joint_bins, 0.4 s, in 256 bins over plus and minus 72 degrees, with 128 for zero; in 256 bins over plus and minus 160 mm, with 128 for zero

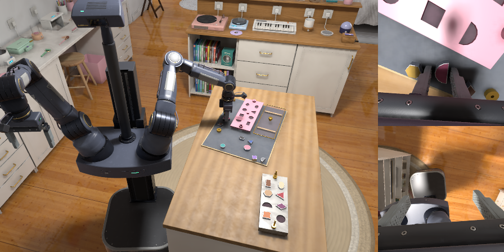R joints -12 11 14 67 -22 111 20, 395 -203 1285, 0 0 -100, 0 -100 0, 110. L joints 2 -61 -86 98 -63 70 3, -195 540 908, 0 0 -100, 100 -8 0, 32. Torso joints 531. Base. Camera 1144 317 1983, -76 1 -65, 2 100 -1

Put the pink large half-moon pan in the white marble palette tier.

128 128 128 128 128 128 128 255 128 128 128 128 128 128 128 1 128 128 128 128
